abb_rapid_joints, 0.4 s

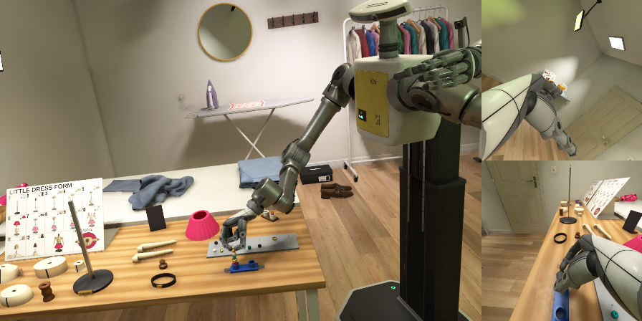R joints 39 11 -63 78 -7 -59 116, 685 94 819, 25 51 -82, 91 -41 3, 0, tips 18 42 123, 19 63 123, 7 48 70, -11 46 62. L joints -35 56 92 140 -114 68 -69, 330 530 1379, 97 -19 -11, -20 -98 -9, 104, tips 9 10 133, 25 -112 135, 6 -113 135, -11 -113 131. Torso joints 783. Base. Camera 800 1211 1481, -15 -94 -30, -97 20 -13
T_ROB_R: MoveAbsJ [38.6,10.6,-63.1,77.7,-7.0,-59.2,116.4], vmax, fine, tool0;
T_ROB_R: g_MoveTo 0.0;
T_ROB_R: Set_thumb [18.1,41.6,122.6];
T_ROB_R: Set_index [18.8,62.5,123.4];
T_ROB_R: Set_middle [7.1,48.1,69.8];
T_ROB_R: Set_ring [-10.7,46.1,61.7];
T_ROB_L: MoveAbsJ [-35.1,56.2,91.7,139.8,-114.1,67.7,-69.3], vmax, fine, tool0;
T_ROB_L: g_MoveTo 103.7;
T_ROB_L: Set_thumb [8.8,9.9,133.1];
T_ROB_L: Set_index [24.9,-112.5,134.8];
T_ROB_L: Set_middle [6.5,-112.6,135.3];
T_ROB_L: Set_ring [-11.4,-113.3,131.3];
Set_torso [783.3];
Set_base [0.0,0.0,0.0];

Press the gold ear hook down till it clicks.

T_ROB_R: MoveAbsJ [38.6,10.6,-62.9,78.1,-6.9,-59.5,116.2], vmax, fine, tool0;
T_ROB_R: Set_thumb [19.1,47.9,120.2];
T_ROB_R: Set_index [19.8,56.6,121.5];
T_ROB_R: Set_middle [7.1,49.0,68.2];
T_ROB_R: Set_ring [-10.6,46.5,61.0];
T_ROB_L: MoveAbsJ [-35.2,56.1,91.8,139.9,-114.0,67.7,-69.4], vmax, fine, tool0;
Set_base [0.0,0.1,0.0];
